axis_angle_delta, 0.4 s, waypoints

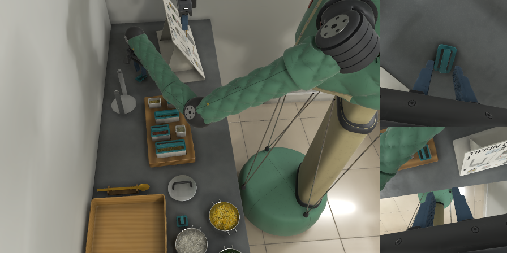R 601 -27 1201, 0 0 -100, 37 -93 0, 30. L 839 -77 852, 0 0 -100, 89 -45 0, 34. Base. Camera 317 1024 2017, 14 -57 -81, -97 -24 -1

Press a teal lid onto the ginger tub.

right position: 0.0 0.0 0.0
left position: 0.1 0.0 -1.2
base: 0.0 0.0 0.0
